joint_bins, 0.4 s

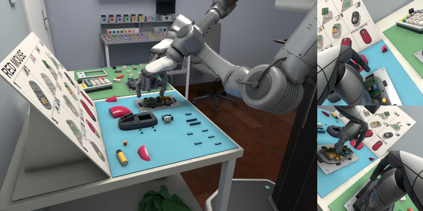R joints 17 60 -58 122 17 -35 38, 502 -204 67, 14 12 -98, 75 64 18, 21, tips 15 25 122, 17 77 124, 7 47 81, -11 43 72. L joints 24 4 -62 94 -20 -95 92, 533 -46 41, 12 -8 -99, -91 -40 -8, 46, tips 12 -9 133, 16 -94 135, 7 -47 80, -10 -44 71. Torso joints 846. Base. Camera 495 720 363, 1 -90 -44, -100 -1 0

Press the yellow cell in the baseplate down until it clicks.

127 128 128 129 126 127 128 27 129 133 128 128 123 128 128 128 127 128 128 128 131 129 129 145 130 112 121 70 131 117 119 128 138 119 128 128 128 128 128 128 129 128 128 128
